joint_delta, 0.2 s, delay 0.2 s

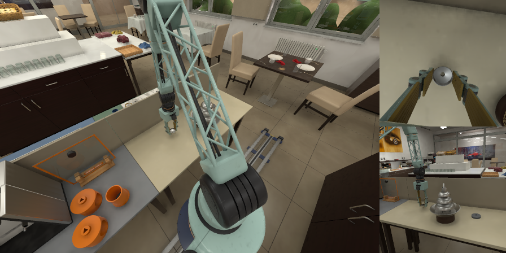R joints 18 50 124 0 6 -19, 619 -196 821, 0 0 -100, 0 -100 0, 55. Torso joints 207. Camera 36 157 1634, 48 -45 -76, -69 -73 0

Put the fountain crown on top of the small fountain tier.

R529417504500582472487
